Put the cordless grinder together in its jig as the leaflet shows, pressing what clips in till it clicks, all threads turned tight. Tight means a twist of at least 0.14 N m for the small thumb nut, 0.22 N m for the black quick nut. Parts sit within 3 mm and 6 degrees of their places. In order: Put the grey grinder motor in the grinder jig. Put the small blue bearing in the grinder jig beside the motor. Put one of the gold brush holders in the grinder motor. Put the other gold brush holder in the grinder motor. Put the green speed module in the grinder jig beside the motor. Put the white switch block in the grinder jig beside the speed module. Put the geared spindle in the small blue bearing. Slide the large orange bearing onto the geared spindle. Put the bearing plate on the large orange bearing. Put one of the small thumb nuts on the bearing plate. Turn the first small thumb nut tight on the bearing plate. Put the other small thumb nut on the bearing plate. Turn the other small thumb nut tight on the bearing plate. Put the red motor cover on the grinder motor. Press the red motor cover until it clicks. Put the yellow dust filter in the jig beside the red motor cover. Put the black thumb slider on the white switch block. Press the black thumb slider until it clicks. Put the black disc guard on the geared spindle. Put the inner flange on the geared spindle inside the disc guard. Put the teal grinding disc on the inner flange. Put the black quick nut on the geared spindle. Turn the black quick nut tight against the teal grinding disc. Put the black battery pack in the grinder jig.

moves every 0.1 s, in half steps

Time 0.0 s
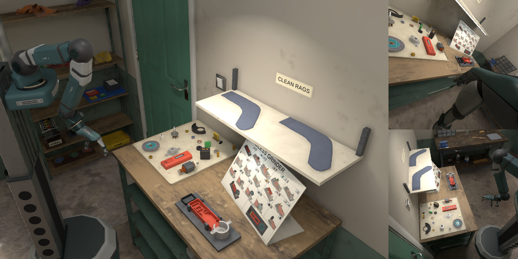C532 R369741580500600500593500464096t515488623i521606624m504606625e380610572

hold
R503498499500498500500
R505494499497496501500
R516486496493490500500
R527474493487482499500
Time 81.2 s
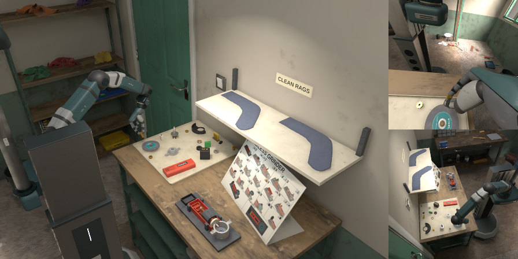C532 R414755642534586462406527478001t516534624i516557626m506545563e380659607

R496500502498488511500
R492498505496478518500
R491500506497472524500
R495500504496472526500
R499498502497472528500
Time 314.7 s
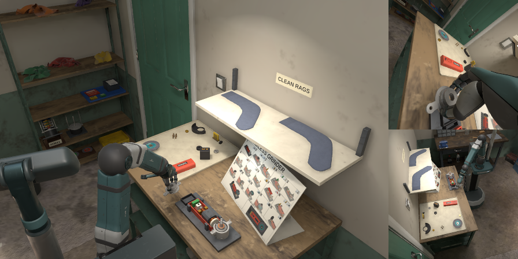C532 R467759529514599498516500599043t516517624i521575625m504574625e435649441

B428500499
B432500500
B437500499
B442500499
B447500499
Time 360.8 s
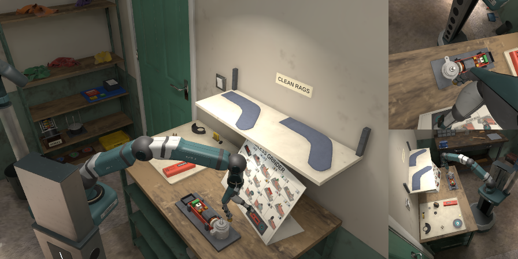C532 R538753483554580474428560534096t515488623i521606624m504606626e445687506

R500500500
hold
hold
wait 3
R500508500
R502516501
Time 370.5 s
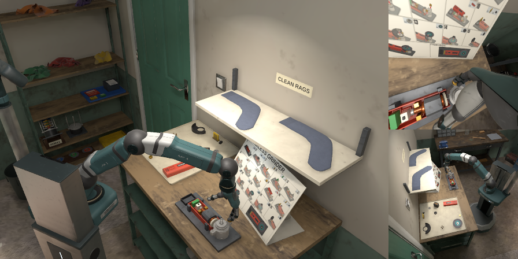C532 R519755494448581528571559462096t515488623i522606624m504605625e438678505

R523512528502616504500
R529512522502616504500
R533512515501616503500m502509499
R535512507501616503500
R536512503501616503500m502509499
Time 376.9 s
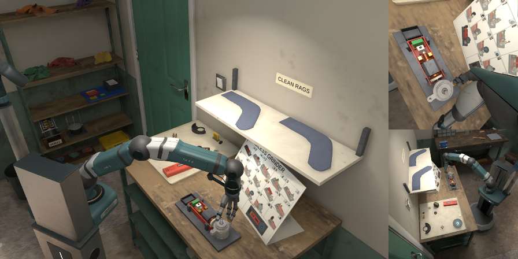C532 R520755481460580455554560559096t515488623i521605625m504604625e443685504

R477510526501620503500
R484510530501620503500m499508500
R492512533501620503500
R495512535501618503500m499508499
R503512534502616504500m499509499
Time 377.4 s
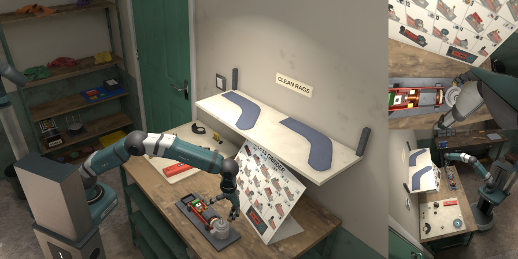C532 R518755491443581511580558485096t515488623i521605624m504605626e439680505

R510510534501618505500
R517512529501618505500m500509499
R524512526502616504500
R527512521502616504500m500510499
R530512516502616504500m500510498
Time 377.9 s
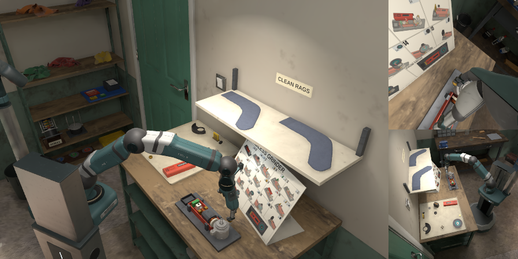C532 R525755499479580556530560426096t515488623i521605624m504605626e438678506

R535514507502618504500
R535514500501616503500
R535514493501616503500m501510498
R533512487501618503500
R530512481499620502500
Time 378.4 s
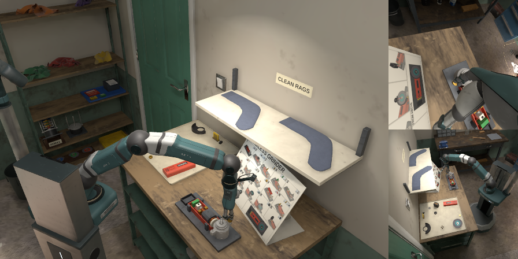C532 R535755497536580548452560436096t515488623i521605624m504607625e441681507

R526514476500618500500m501510499
R520514470498618499500
R516514470498612499500
R511514478499574497500
R508514491499532497500m501508499
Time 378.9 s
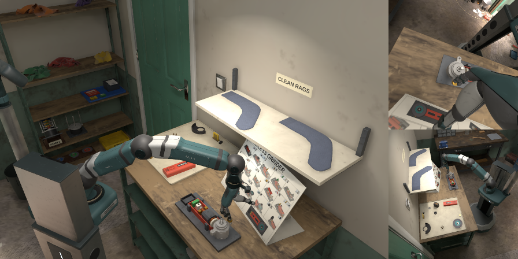C532 R539755490559581507420559491096t515488623i521605624m504608625e444686507

hold
hold
Rm501507500
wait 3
R505504499m500506499
R504496500500492496500
R502494513500454496500
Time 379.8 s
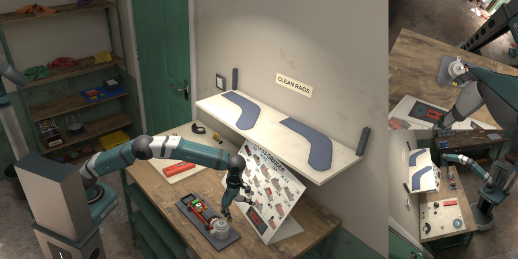C532 R539755490558581507420559491096t515488623i521605624m504610625e444686507

R494496525500412496500
R486496531501390498500m501501500
R481498531501384498500m501499500
R476500525501384498500m500495501
R470500519501384498500m499494501
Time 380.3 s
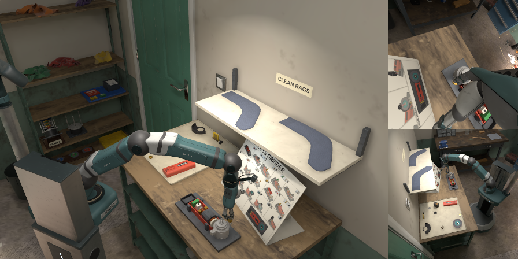C532 R536754497537580548451560437096t515488623i521605624m505612625e441681508

R468500511500386500500
R466500505500386500500m500498500
R466500498500386500500
R465500493500384500500
R469498486500386500500
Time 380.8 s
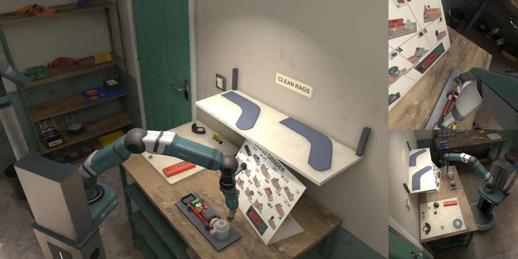C532 R524754499474580554535560428096t515488623i521605624m504606625e438678507

R472500481500386500500
R476500474500386500500
R481500470500386500500
R487500467500386500500
R495502466500386500500
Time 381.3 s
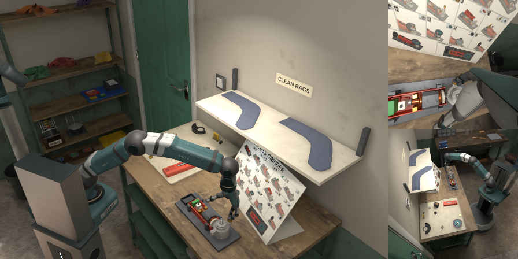C532 R517754491441580507580560491096t515488623i521605624m504606625e439679505

R503500464499386502500
R509500466501384503500
R517500468500382500500
R522500471500382500500
R527500479500382500500
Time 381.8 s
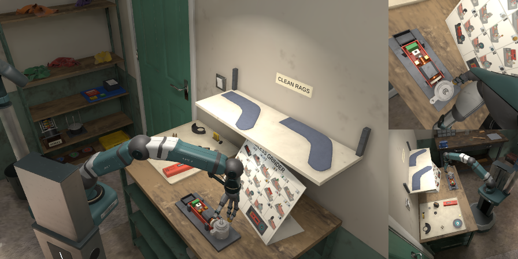C532 R521754480463580453549560563096t515488623i521605624m504606625e443685504

R531500484500382500500
R536500491500382500500
R537500497500380500500
R536500506500380500500
R534500514500380500500
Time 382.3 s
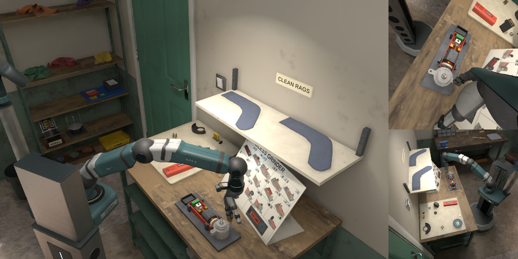C532 R532754478522580444470560574096t515488623i521605624m504606625e445688505

R530500520500380500500
R525502524500388500500
R516506517500428500500
R505512508500470500500
R500514500
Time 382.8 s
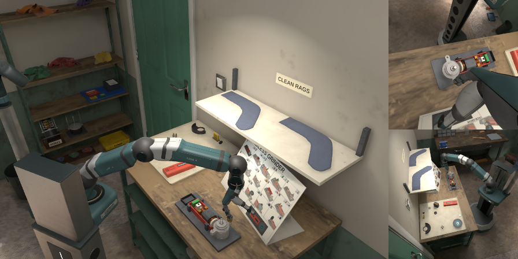C532 R538755483554580474428560534096t515488623i521605624m504606625e445688506

R498512499500508500500
R493512489500548500500m500502500
R483510478500590500500m500503500
R475510476498616499500m500504500
R470510480498622499500m500505500
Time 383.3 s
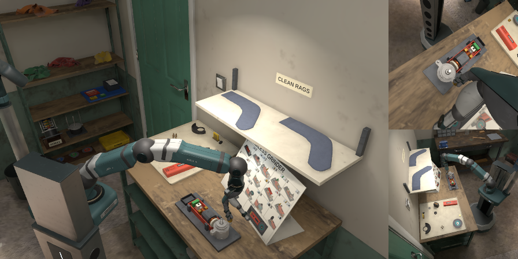C532 R534756480534580451453560565096t515488623i521604625m504603625e446689505

R466510486498622499500i501502499m500506500
R465510493498622499500m500507500
R465510500498622499500i501503499
R465510507500622500500i500503499m500508500
R470510515500620500500
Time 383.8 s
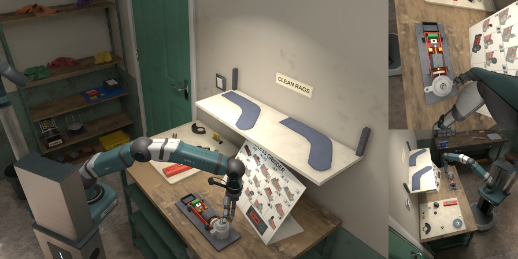C532 R523755479475580445533560573096t515488623i521605624m504604625e444686504

R473510521500622500500m500508499
R479512527501620503500m500509499
R483510532501620503500m499509499
R489510533501618503500m499509499
R495510535501618503500m499510499
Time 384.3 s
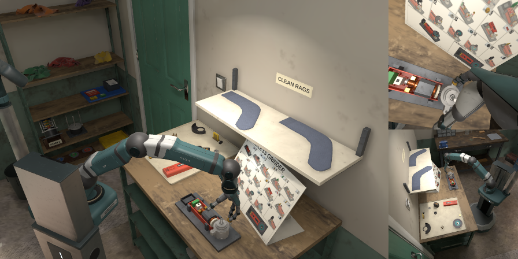C532 R517755488441581493580559509096t515488623i521606624m504605625e440681504

R505512534502618504500
R511512532502618504500m500509499
R516512531501616505500m501509499
R523512528501616505500
R529512522502616504500m501509499
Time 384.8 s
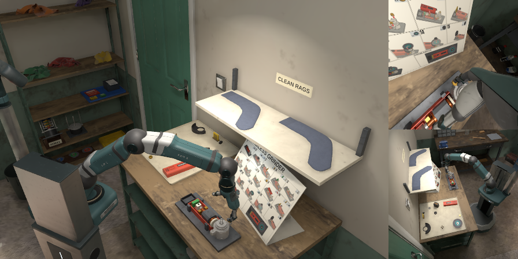C532 R522755497464581547551559437096t515488623i521606624m503606625e438678506

R532514517501616503500m502509499
R534514509501614503500
R536514503501616503500
R535514496501616503500m503509499
R535514489501618503500
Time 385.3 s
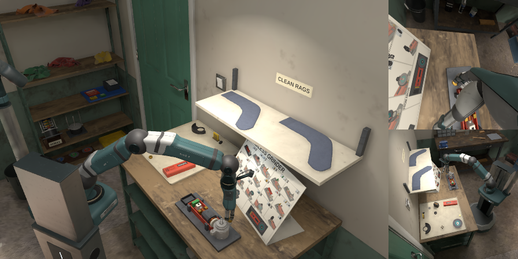C532 R532755499520580557474560424096t515488623i521606624m503607625e440680507

R532514482500618500500
R529514475500618500500
R523514470498618499500
R517514468498612499500
R511514478499574497500
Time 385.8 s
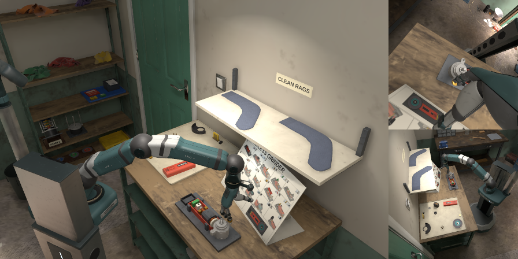C532 R539755491557581514421559482096t515488623i521606624m504607625e444686507

hold
Rm502507499
R507514497
R507512497
R507504497
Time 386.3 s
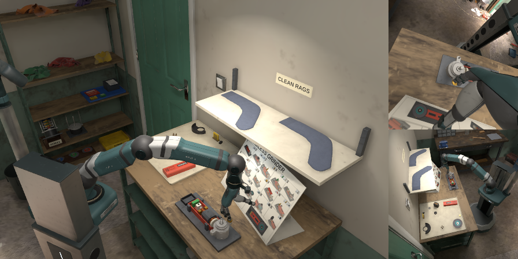C532 R539755490558581506419559492096t515488623i521606624m504607625e445687507

R505496499500494496500
R501494510500456496500m503505499
R494496525500412496500m502503500
R486498531501388498500m501501500
R481498531501384498500m500499500
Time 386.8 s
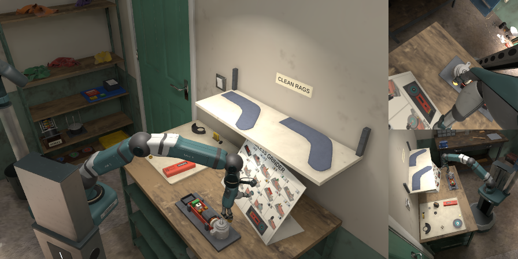C532 R537754495545580539438560449096t515488623i521606624m506612625e442683507

R476500525501384498500m499495500
R470498519501384498500m498495500
R467500513500384500500
R465500507500384500500
R466500498500386500500
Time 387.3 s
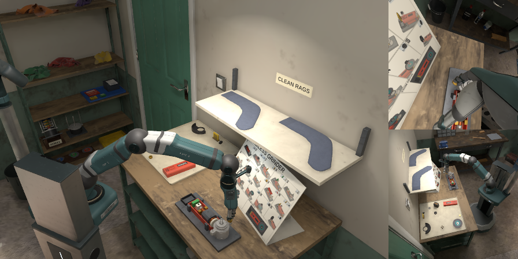C532 R527754500491580560512560421096t515488623i521606624m504607625e439679507

R466500491500386500500
R469500486500388500500
R472500481500386500500
R476498474500386500500
R481500470500386500500
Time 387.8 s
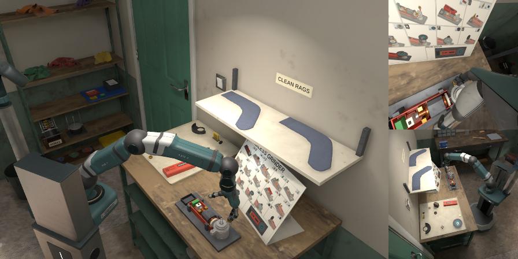C532 R518754494445580525573560467096t515488623i521606624m504607625e439679505

R487500467500386500500
R495502466500384500500
R503500464500384500500
R509500466501384503500
R517500468501384503500
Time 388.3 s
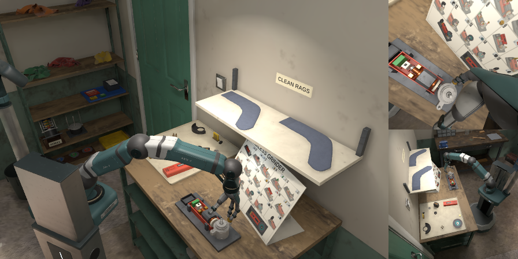C532 R519754483450580467566560545096t515488623i521606624m504607625e441683504

R522500471500382500500
R528500477500382500500
R531500484500382500500
R536502491500382500500
R536500498500380500500
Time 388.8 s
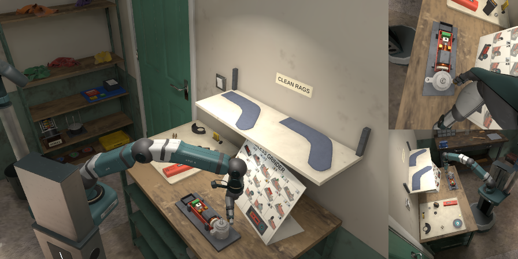C532 R527754477497580440503560580096t515488623i521606624m504607625e445688504

R534500506500380500500
R534500514500380500500
R530500520500380500500
R526500523500388500500
R516506517500426500500
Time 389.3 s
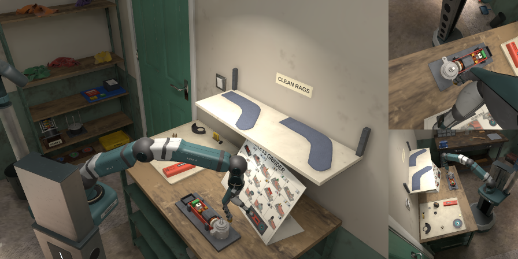C532 R538754483553580471430560538096t515488623i521606624m504607625e445688506

R506512509
R502514501
R499512497500508500500m500500501
R491512488500548500500
R483512478498592499500
